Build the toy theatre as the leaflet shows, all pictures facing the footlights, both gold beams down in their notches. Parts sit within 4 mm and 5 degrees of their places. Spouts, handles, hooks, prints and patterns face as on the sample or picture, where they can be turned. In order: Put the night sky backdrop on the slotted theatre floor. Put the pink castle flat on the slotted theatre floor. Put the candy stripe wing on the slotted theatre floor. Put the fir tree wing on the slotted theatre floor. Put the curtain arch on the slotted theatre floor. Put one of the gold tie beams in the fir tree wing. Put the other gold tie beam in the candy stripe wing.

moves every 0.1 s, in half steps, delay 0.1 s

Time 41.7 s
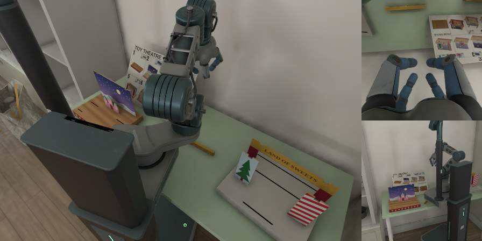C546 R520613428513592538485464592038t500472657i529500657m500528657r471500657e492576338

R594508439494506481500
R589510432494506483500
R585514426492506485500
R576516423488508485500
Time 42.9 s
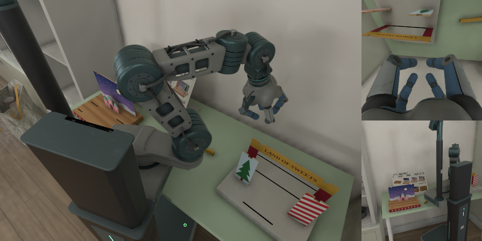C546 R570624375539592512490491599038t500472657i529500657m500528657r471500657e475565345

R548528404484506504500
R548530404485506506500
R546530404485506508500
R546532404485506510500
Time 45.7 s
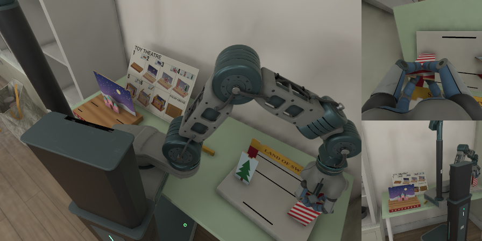C546 R600659317515598486496514599011t500487658i516500657m500516658r485500658e528563342

Ri495500500m500500499
Rt500509496i490500494m500489494r513500494
Rt500517491i479500486m500478486r525500486
Rt500522487i470500478m500469478r532500479
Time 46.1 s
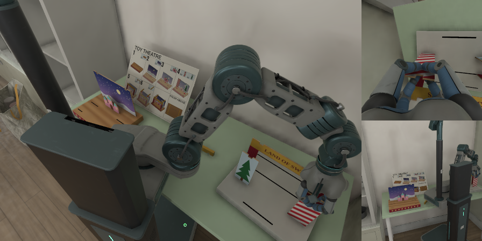C546 R600659317515598486496514599007t500488656i512500657m500514657r486500657e528563342

R500496500t500520488i471500479m500470479r530500480
R500484500m500471480
R500470500
R496452502
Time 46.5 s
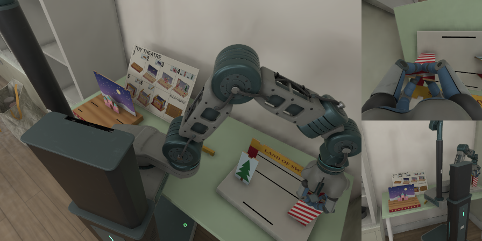C546 R600658317515598486496514599005t500489656i511500656m500512656r488500656e527563342

R492438505
R478424517501500494500e446482506
R459418531503500490500e418478509
R442418541505500487500
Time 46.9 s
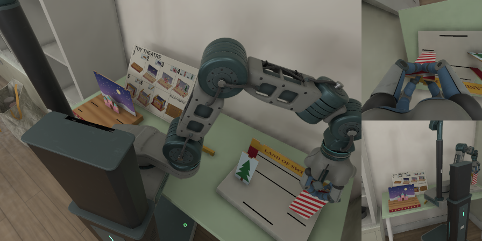C546 R597643320518597487497514599005t500489656i511500656m500512656r488500656e520560343

R437424549507498487500
R434432556507498487500
R428438558507500487500
R426444562509500487500
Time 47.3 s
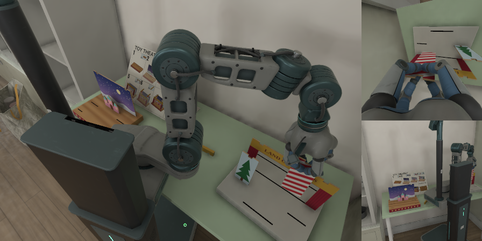C546 R586628329527596490497511599005t500489656i511500656m500512656r488500656e497558346

R427448566509498487500
R425452569509496489500
R425456571511496489500e410544488
R427458572511498491500e424550482
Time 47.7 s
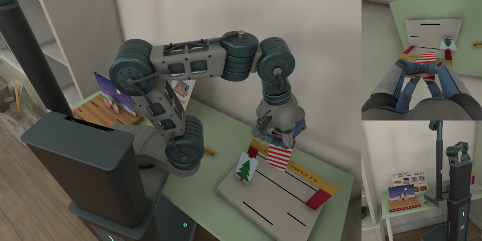C546 R568616344539592497497505600004t500489656i511500656m500512656r488500656e474564348

R428462574511496493500e439556493
R430466582511496495500
R430470582514496496500
R431474584514494498500
